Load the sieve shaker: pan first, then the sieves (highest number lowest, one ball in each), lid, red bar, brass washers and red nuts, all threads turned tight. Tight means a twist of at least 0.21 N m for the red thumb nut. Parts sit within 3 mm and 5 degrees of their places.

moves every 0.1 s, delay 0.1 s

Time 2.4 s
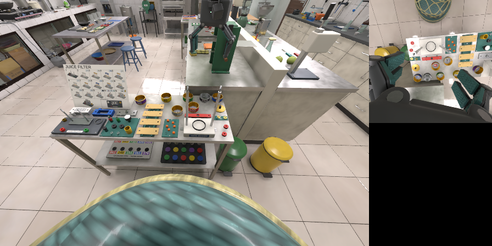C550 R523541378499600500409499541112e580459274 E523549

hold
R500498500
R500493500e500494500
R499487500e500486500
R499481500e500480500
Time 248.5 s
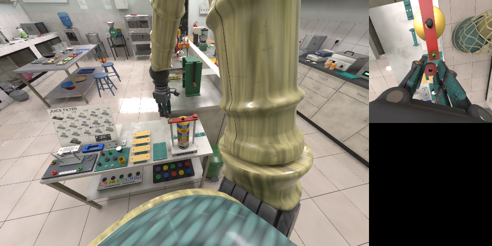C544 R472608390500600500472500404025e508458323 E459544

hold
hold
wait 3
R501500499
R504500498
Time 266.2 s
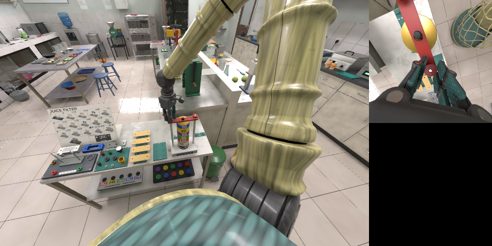C544 R478615388499600500447499415025e549469347 E459544

R498499500501554499500e457484475
R499499500501554499500
R499499500501553499500
R499499500501553499500
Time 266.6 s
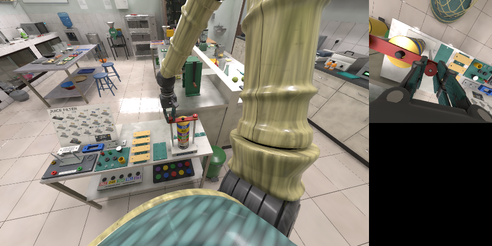C544 R478615388499600499402499479025e531462338 E459544

R499499500501553499500
R499499500500553498500e456496477
R499499500500554498500
R499499500500554498500
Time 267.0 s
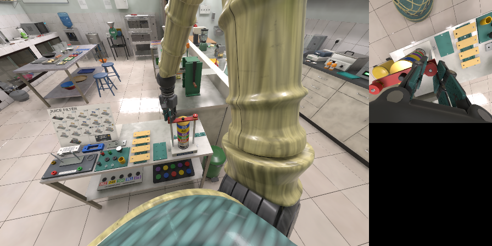C544 R478615388499600500416499555025e514459329 E459544

R499499500500553498500e457503478
R499499500500541498515
R499499500500521499500
hold
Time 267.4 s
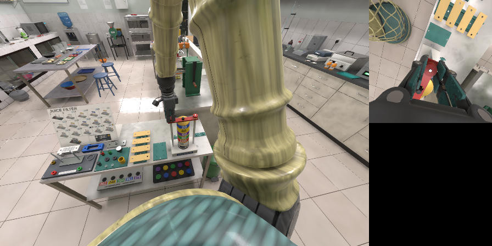C544 R478615388499600500475500597025e499460321 E459544

hold
R501501499500487500500
R500500499500466500500
R500500499500451500500
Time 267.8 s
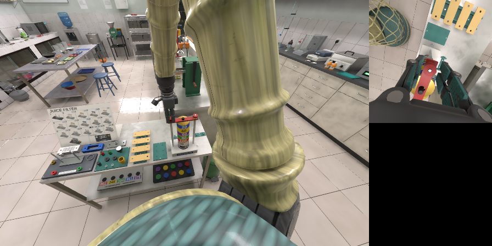C544 R478615388500600500473500596040e499460320 E459544

R501500500500447500500
R500500500500447500500e541500522
R499499500500446500500
R500500500499446500500
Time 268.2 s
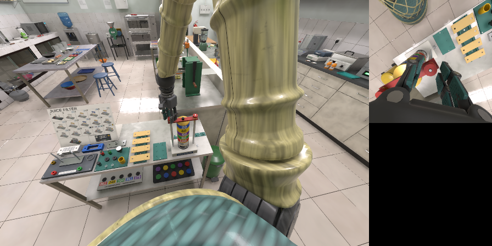C544 R478615388500600500415500552040e514459328 E459544

R500500500499446500500
R499500500500447501500
R499500500500447501500e543512523
R500500499500447500500
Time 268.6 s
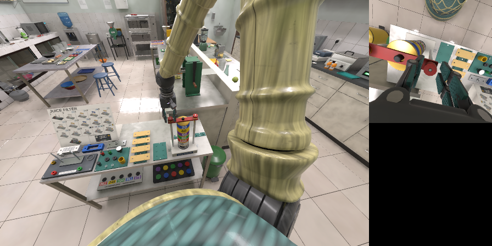C544 R478615388500600500403500474040e531462337 E459544

R500500500500446500500
R500500500499447500500e543520526
R499500499499447500500
R500500499500447500500e541526525
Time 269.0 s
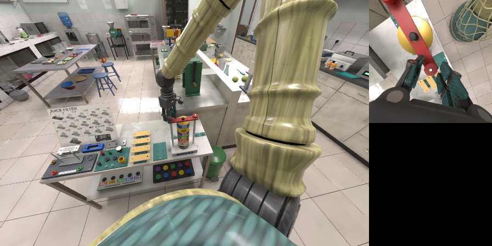C544 R478615388500600500451500413040e549469348 E459544

R500500500500447500500
R499500500500447500500
R499500500500446500500e532529521
R499500499500446500500
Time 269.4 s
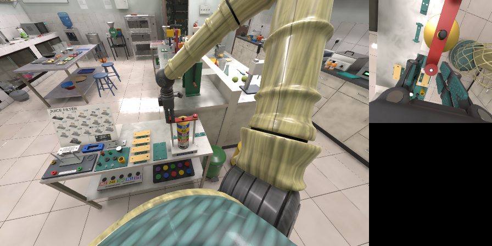C544 R478615388500600500528500404040e565480358 E459544

R500500499499446500500
R500500499499447500500e525530517
R499500500500447500500
R500500500500447500500e519527513
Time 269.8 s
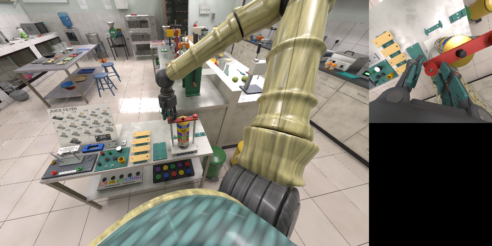C544 R478615388500600500589500454040e577493365 E459544

R500500499500446500500
R499499499499446500500e516525512
R499499500499447500500
R500500500500447500500
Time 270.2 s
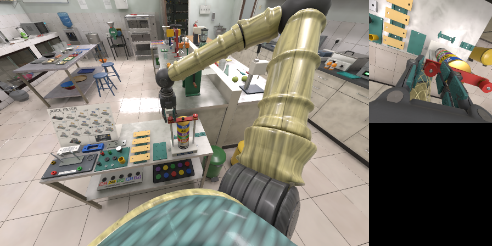C544 R478615387500600500595500531040e584504371 E459544

R500500499500447500500e511520508
R499500499500458500500
R499500500500479500500
hold
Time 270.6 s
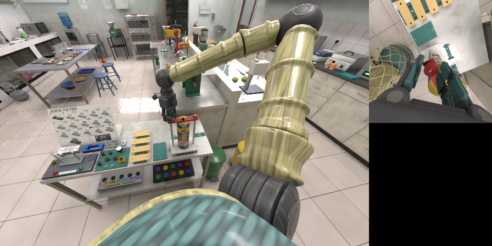C544 R478615388500600500550500587040e589512374 E459544

hold
hold
R500500499500501500460
hold
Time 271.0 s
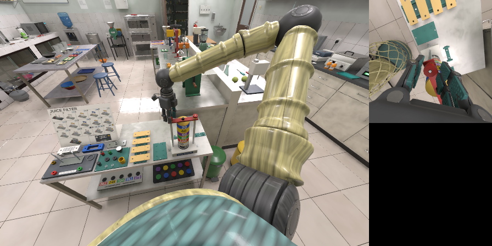C544 R478615388500600500545500589040e589512374 E459544

hold
hold
R500500500500512500500
R500500500500533500500
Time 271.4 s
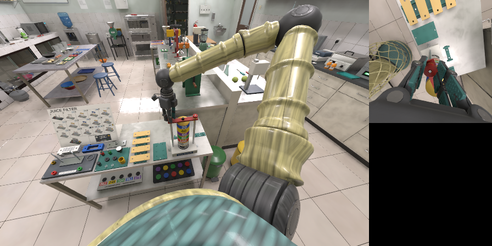C544 R478615388500600500546500589027e589512374 E459544

R499500500500548500500e492485494
R499500500501553500500
R499500499501554500500
R498500499501554500500e486477490
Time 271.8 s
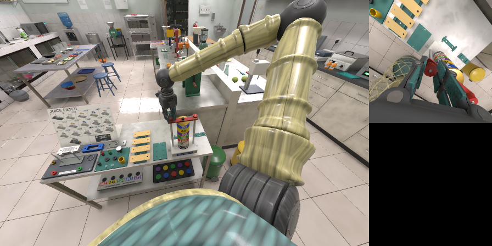C544 R478615388500600500589500546026e586506372 E459544

R498500499500553500500
R498500499500553500500
R498500500500554500500e480473487
R498500500501554500500
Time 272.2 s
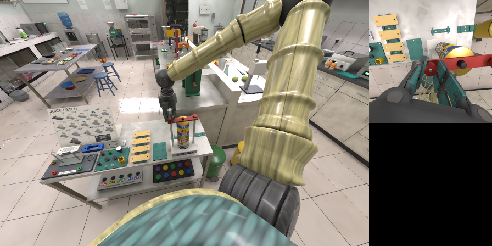C544 R478615388500600500595500469025e579496367 E459544

R498500500501554500500e475472484
R498500500500554500500
R498500500500554500500
R498500500500554499500e465471479
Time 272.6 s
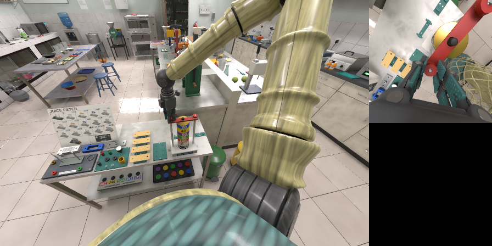C544 R479615388500600500544500410025e570484360 E459544

R498500500501554499500
R498500500501554499500e461473477
R498500500501554499500
R498500500501553499500
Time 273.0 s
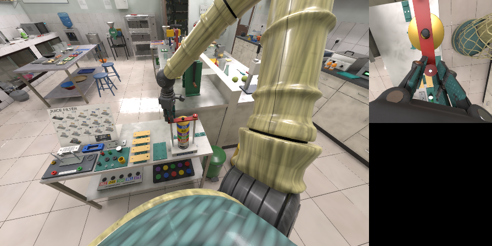C544 R479615388500600500465499406025e555473351 E459544

R498500500501554499500
R498500500501554499500e456482475
R498500500501554499500
R499500500501553499500
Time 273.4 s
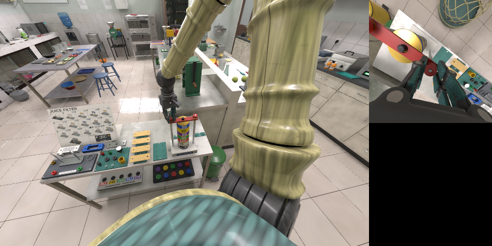C544 R478616388499600499409499459025e538464342 E459544

R499500500501553499500
R499500500501554498500
R499500500500554498500e456495477
R499500500500553498500
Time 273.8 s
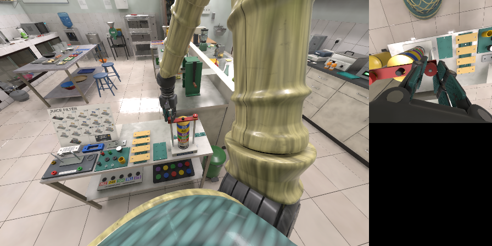C544 R478616388499600500407499537025e520460332 E459544

R499500500500553499500
R499500500500554499500
R499500500500542498515e465503483
R499500500500521498500
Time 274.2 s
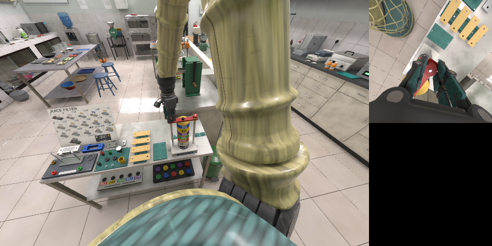C544 R478616388499600500462500592025e503459323 E459544

hold
hold
R500500499500487500500
R500499499500466500500
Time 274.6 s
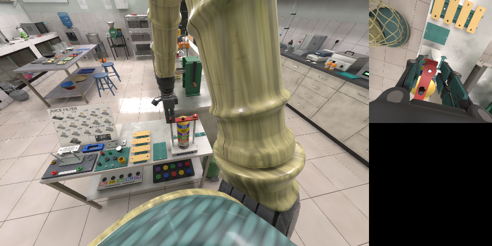C544 R478616388500600500480500598040e498460321 E459544

R501500499500451500500
R501500500500447501500
R500500500499447501500
R499499500499447500500e541503523
